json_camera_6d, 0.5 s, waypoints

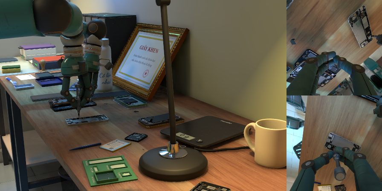R -209 21 1242, 2 97 24, 68 -19 71, 4, tips 0 -10 145, 12 9 146, -12 13 146. L -206 -1 1389, -18 98 1, -34 -5 -94, 0, tips 0 6 145, 12 -4 146, -12 -3 146. Base. Camera 391, -2 -97 -25
{"right": {"position": [-0.209, 0.021, 1.242], "rotation": [-0.734, -0.147, 0.663, 0.679, -0.193, 0.709], "gripper": 0.004, "thumb": [0.000, -0.010, 0.145], "index": [0.012, 0.009, 0.146], "middle": [-0.012, 0.013, 0.146]}, "left": {"position": [-0.206, -0.001, 1.389], "rotation": [0.922, 0.174, -0.345, -0.341, -0.052, -0.939], "gripper": 0.000, "thumb": [0.000, 0.006, 0.145], "index": [0.012, -0.004, 0.146], "middle": [-0.012, -0.003, 0.146]}, "base": [0.000, 0.000, 0.000]}

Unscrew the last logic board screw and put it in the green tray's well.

{"right": {"position": [-0.207, 0.019, 1.246], "rotation": [0.211, -0.245, 0.946, 0.977, 0.031, -0.210], "gripper": 0.000, "thumb": [0.000, 0.011, 0.133], "index": [0.012, -0.002, 0.141], "middle": [-0.012, -0.009, 0.134]}, "left": {"position": [-0.206, 0.000, 1.389], "rotation": [0.922, 0.174, -0.345, -0.341, -0.052, -0.939], "gripper": 0.000, "thumb": [0.000, 0.004, 0.144], "index": [0.012, -0.002, 0.145], "middle": [-0.012, -0.002, 0.146]}, "base": [0.000, 0.000, 0.000]}
